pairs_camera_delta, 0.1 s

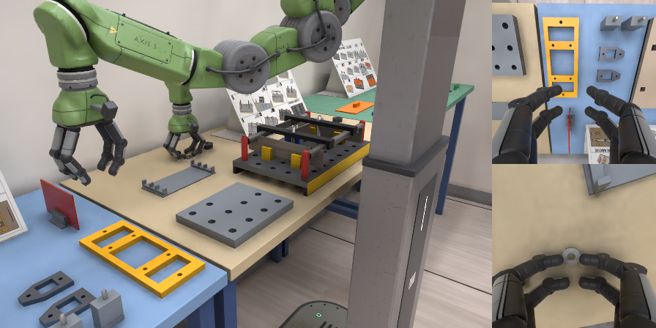R -198 -22 1293, 1 93 38, -81 23 -55, 20, tips 18 -21 129, 18 15 129, -18 14 129, -18 -14 129. L -273 12 708, 1 93 38, -64 30 -71, 36, tips 18 26 146, 18 -26 146, -18 -26 146, -18 26 146. Base. Camera 1322, -1 -93 -38

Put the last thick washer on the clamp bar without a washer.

R: position x=+0 y=+0 z=+0 rotation rx=+0.0 ry=+0.0 rz=+0.1 grip=-15 thumb thumb_x=+0 thumb_y=+3 thumb_z=+0 index index_x=+0 index_y=-4 index_z=-1 middle middle_x=+0 middle_y=-3 middle_z=+0 ring ring_x=+0 ring_y=+3 ring_z=+0 | L: position x=+0 y=+0 z=+0 grip=+1 thumb thumb_x=+0 thumb_y=-1 thumb_z=+0 index index_x=+0 index_y=+0 index_z=+0 middle middle_x=+0 middle_y=+0 middle_z=+0 ring ring_x=+0 ring_y=+0 ring_z=+0 | base forward=+0 left=+0 turn_left=+0.0
